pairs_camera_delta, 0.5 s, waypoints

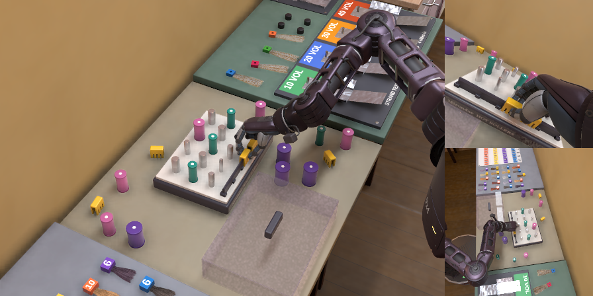R 57 10 1384, -30 77 56, -86 -47 20, 11, tips 12 27 104, 20 51 105, 5 51 105, -9 36 47, -18 35 43. Base. Camera 1049, -1 -71 -70

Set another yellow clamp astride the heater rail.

position x=-1 y=-3 z=-3 grip=+8 thumb thumb_x=+0 thumb_y=-4 thumb_z=+0 index index_x=+0 index_y=+4 index_z=+0 middle middle_x=+0 middle_y=+4 middle_z=+0 ring ring_x=+1 ring_y=-1 ring_z=+1 little little_x=+1 little_y=-1 little_z=+0 | base forward=+0 left=+0 turn_left=+0.0
